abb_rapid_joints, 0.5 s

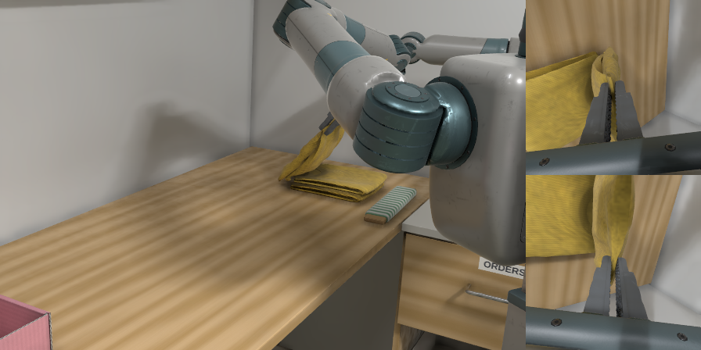R joints 95 38 -93 81 88 -52 -81, 833 -179 979, 51 37 -78, 63 46 62, 8. L joints 107 -6 -111 74 -106 83 26, 753 -73 979, 57 27 -78, 63 46 62, 7. Torso joints 639. Base. Camera -710 852 1372, 85 -44 -29, -45 -89 4
T_ROB_R: MoveAbsJ [94.6,37.8,-93.0,80.8,87.9,-51.9,-81.4], vmax, fine, tool0;
T_ROB_R: g_MoveTo 7.7;
T_ROB_L: MoveAbsJ [106.9,-6.1,-111.3,74.0,-105.7,82.6,25.9], vmax, fine, tool0;
T_ROB_L: g_MoveTo 7.3;
Set_torso [638.9];
Set_base [0.0,0.0,0.0];

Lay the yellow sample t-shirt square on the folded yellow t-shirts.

T_ROB_R: MoveAbsJ [91.4,43.6,-93.3,88.3,83.9,-47.7,-78.8], vmax, fine, tool0;
T_ROB_R: g_MoveTo 6.5;
T_ROB_L: MoveAbsJ [105.1,-9.0,-112.9,77.2,-108.0,83.9,32.5], vmax, fine, tool0;
T_ROB_L: g_MoveTo 6.5;
